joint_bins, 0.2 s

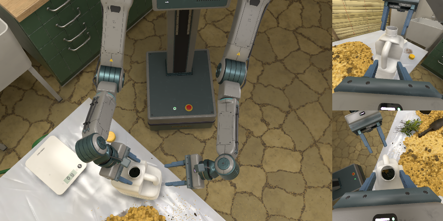R joints 43 11 79 39 -109 -59, 718 -238 261, 18 47 -87, 94 -35 0, 68. L joints 46 -14 49 54 -84 -81, 728 -115 208, 0 -90 -43, -100 0 0, 53. Torso joints 798. Camera 910 -131 1267, -37 2 -93, 5 100 0

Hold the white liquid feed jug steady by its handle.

131 131 132 132 123 131 157 131 125 114 129 140 122 123 128
